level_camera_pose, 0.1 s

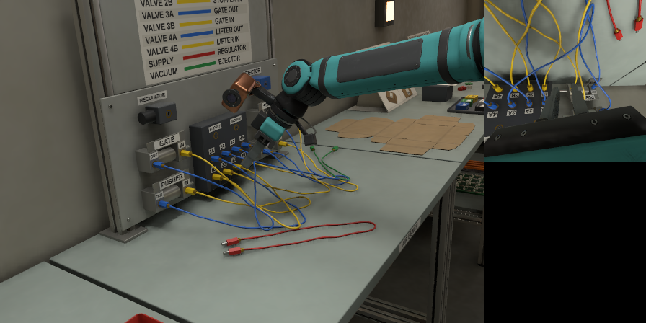R -10 334 1023, -61 78 13, -20 0 -98, 23. Camera 472, -2 31 95, 100 7 0
R498584506439578513480500402023

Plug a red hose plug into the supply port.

R497588488438578497504499400023
